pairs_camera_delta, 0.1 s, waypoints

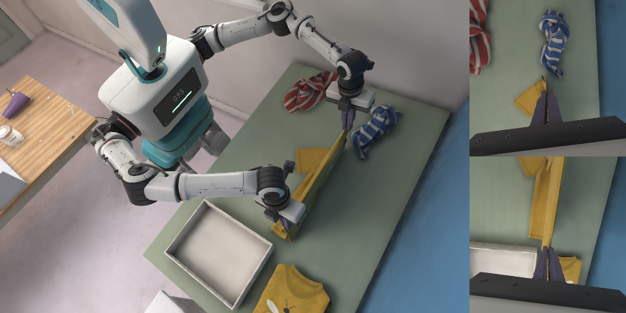R 153 196 819, 28 54 80, 76 38 -53, 4. L 381 -103 938, 28 53 80, 77 38 -52, 4. Base. Camera 1004, -20 -49 -85

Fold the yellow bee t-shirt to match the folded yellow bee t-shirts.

R: position x=+4 y=+7 z=+10 rotation rx=-3.1 ry=+4.6 rz=-1.9 grip=+1 | L: position x=+4 y=+7 z=+10 rotation rx=-3.6 ry=+4.5 rz=-1.7 grip=-1 | base forward=+0 left=+0 turn_left=+0.0
